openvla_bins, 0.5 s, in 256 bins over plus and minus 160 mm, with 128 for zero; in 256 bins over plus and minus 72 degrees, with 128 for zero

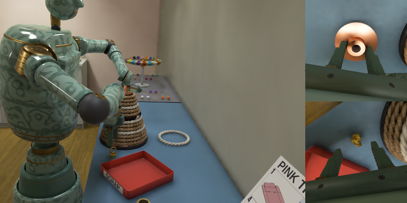R -170 165 1130, -5 95 31, 16 -30 94, 59. L -166 55 1534, -6 95 31, -15 30 -94, 40. Base. Camera 598, 6 -95 -31

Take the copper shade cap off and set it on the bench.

128 128 128 128 128 128 138 126 152 136 128 128 128 76 128 128 128
